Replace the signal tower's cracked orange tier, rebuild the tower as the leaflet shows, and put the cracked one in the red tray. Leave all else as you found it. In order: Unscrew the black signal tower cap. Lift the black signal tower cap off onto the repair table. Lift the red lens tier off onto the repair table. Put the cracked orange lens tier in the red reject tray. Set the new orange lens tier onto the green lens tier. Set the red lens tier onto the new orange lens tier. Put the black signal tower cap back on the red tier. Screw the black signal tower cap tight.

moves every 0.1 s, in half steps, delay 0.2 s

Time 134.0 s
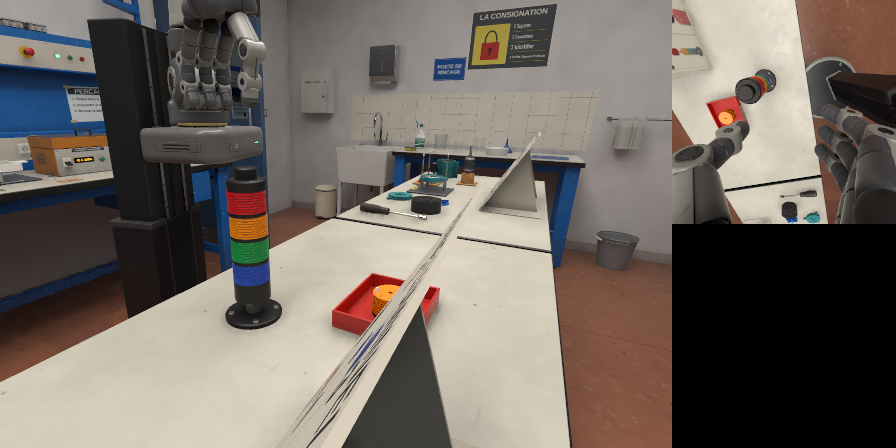C517 R455495403501600499428501569094t500440676i530557678m500558678r470558678e414388484

hold
hold
hold
hold
hold
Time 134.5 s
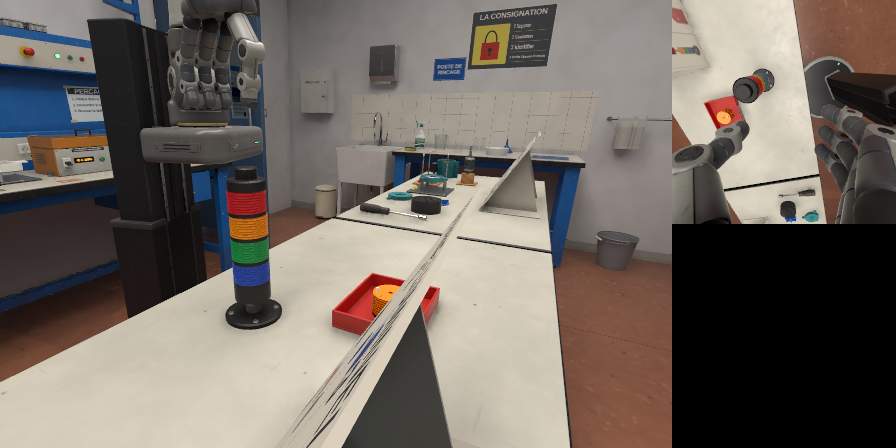C517 R455495403500600500428500569094t500440676i530557678m500558678r470558678e414388485

hold
hold
hold
hold
hold
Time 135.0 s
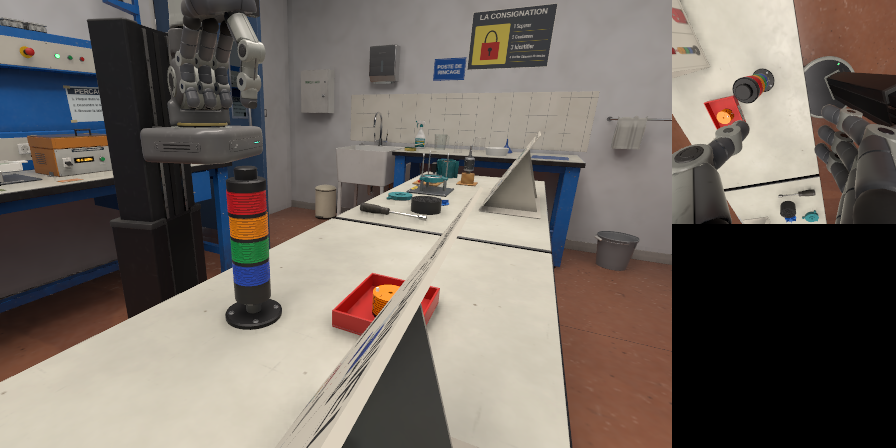C517 R455495403500600500428500569094t500440676i530557678m500558678r470558678e414388485

done
